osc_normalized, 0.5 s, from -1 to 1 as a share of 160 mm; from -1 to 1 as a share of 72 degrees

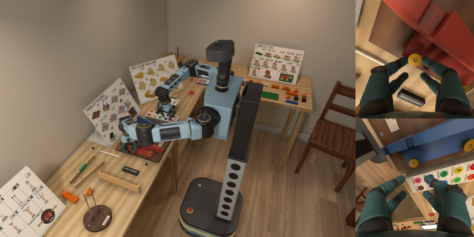R 407 -119 122, -8 -24 -97, 95 -30 0, 36, tips 19 -26 131, 19 26 131, -19 26 131, -19 -26 131. L 538 192 45, 0 0 -100, -84 -54 0, 25, tips 19 21 131, 19 -20 131, -19 -21 131, -19 20 131. Base. Camera -121 1133 1212, 27 -73 -64, -94 -35 1

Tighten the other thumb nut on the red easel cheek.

[0.000, 0.000, 0.000, 0.000, 0.000, 0.000, 0.35, 0.000, 0.000, 0.000, 0.000, 0.000, 0.000, 0.000, 0.000, 0.000, 0.000, 0.000, 0.000, 0.007, 0.003, -0.005, 0.000, 0.000, -0.016, 0.58, 0.000, 0.014, -0.003, 0.000, -0.004, -0.005, 0.000, 0.044, 0.001, 0.000, -0.052, 0.000, 0.000, 0.000, 0.000]
